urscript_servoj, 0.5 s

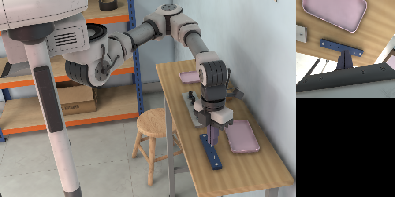R joints -34 95 93 133 89 85 63, 543 -188 855, 1 -1 -100, 33 -94 1, 1. Torso joints 601. Base. Camera 120 -1015 1579, 23 82 -52, 95 -31 -7
servoj([-0.6021, 1.6506, 1.6151, 2.3139, 1.5511, 1.4782, 1.0937])
rq_move(254)
set_torso([0.601])
set_base([0.000, 0.000, 0.0000])

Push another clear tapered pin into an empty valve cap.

servoj([-0.8717, 1.6753, 1.4886, 2.3618, 1.4461, 1.5477, 1.3103])
rq_move(255)
